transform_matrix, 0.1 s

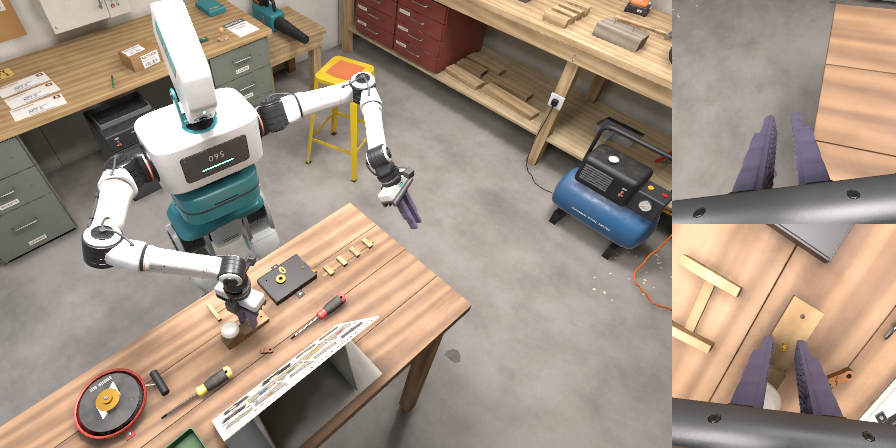R 510 -131 920, 0 1 -100, 88 48 0, 26. L 531 467 981, 52 25 -82, 43 -90 0, 18. Base. Camera 1171 -279 2103, -53 36 -77, 56 83 0
right matrix: -0.481 0.877 -0.001 0.510 0.877 0.481 0.006 -0.131 0.006 0.002 -1.000 0.920; gripper: 0.026
left matrix: 0.739 0.429 0.519 0.531 0.351 -0.903 0.247 0.467 0.575 0.000 -0.818 0.981; gripper: 0.018
base: 0.000 0.000 0.000

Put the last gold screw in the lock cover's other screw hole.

right matrix: -0.481 0.877 -0.001 0.510 0.877 0.481 0.006 -0.131 0.006 0.002 -1.000 0.921; gripper: 0.000
left matrix: 0.739 0.429 0.519 0.531 0.351 -0.903 0.247 0.467 0.574 0.000 -0.819 0.981
